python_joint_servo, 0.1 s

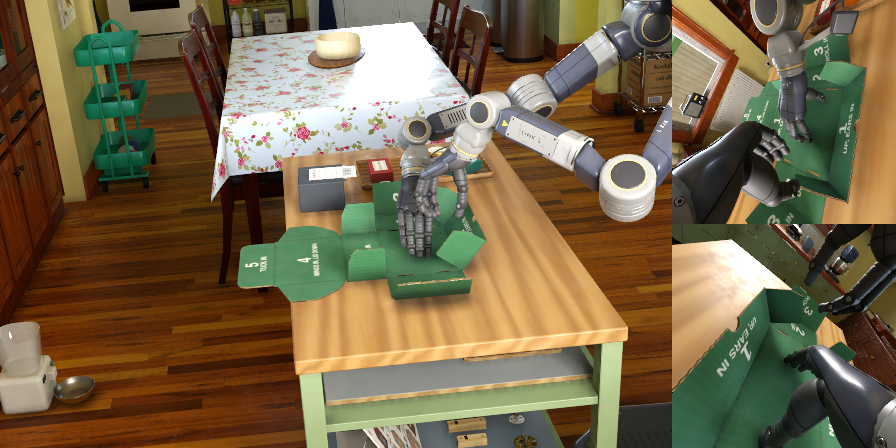R joints 1 60 -43 28 74 -69 -77, 612 -3 15, 1 3 -100, 9 100 3, 96, tips 15 -12 122, 21 105 124, 4 107 125, -12 106 121, -28 104 102. L joints 30 61 -67 82 48 -76 0, 575 109 129, 0 18 -98, -78 62 12, 36, tips 15 -20 125, 21 -72 125, 4 -71 125, -12 -72 122, -27 -75 109. Torso joints 666. Base. Camera 778 1797 866, 1 -91 -40, -100 2 -7
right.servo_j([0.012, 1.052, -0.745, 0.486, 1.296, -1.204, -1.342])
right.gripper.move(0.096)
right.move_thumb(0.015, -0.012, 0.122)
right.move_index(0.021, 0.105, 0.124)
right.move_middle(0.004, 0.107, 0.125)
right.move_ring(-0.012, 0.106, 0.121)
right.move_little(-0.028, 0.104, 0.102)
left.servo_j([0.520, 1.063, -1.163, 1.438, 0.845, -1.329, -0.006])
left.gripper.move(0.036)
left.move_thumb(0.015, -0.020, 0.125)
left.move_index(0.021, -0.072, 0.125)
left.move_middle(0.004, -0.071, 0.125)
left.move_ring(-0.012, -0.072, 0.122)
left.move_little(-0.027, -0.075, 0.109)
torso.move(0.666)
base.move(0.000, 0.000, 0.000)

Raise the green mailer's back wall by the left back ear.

right.servo_j([-0.006, 1.055, -0.745, 0.440, 1.294, -1.191, -1.358])
right.gripper.move(0.089)
right.move_thumb(0.014, -0.008, 0.123)
right.move_index(0.022, 0.106, 0.124)
right.move_middle(0.002, 0.103, 0.126)
left.servo_j([0.548, 1.093, -1.165, 1.315, 1.021, -1.153, -0.525])
left.gripper.move(0.030)
left.move_thumb(0.015, -0.025, 0.124)
left.move_index(0.021, -0.069, 0.125)
left.move_middle(0.004, -0.070, 0.125)
left.move_ring(-0.012, -0.071, 0.122)
left.move_little(-0.027, -0.074, 0.109)
